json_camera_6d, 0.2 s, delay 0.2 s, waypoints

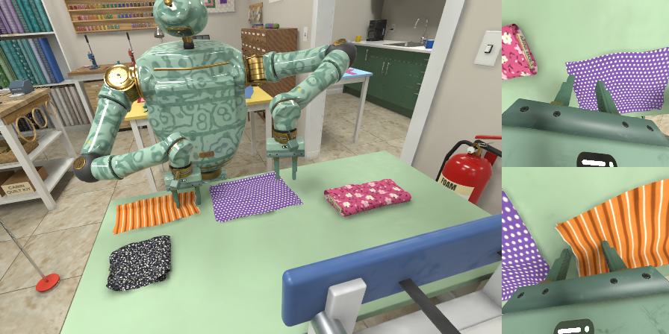R -214 121 845, 3 86 51, -97 14 -19, 59. L 111 27 782, 8 90 43, -99 2 13, 40. Base. Camera 1338, -5 -86 -51
{"right": {"position": [-0.214, 0.121, 0.845], "rotation": [0.238, 0.491, -0.838, -0.971, 0.144, -0.191], "gripper": 0.059}, "left": {"position": [0.111, 0.027, 0.782], "rotation": [-0.112, 0.438, -0.892, -0.991, 0.019, 0.134], "gripper": 0.040}, "base": [0.000, 0.000, 0.000]}

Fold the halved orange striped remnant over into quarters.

{"right": {"position": [-0.226, 0.126, 0.844], "rotation": [0.236, 0.492, -0.838, -0.972, 0.134, -0.196], "gripper": 0.058}, "left": {"position": [0.110, 0.027, 0.782], "rotation": [-0.112, 0.439, -0.892, -0.991, 0.019, 0.135], "gripper": 0.040}, "base": [0.000, 0.001, 0.000]}
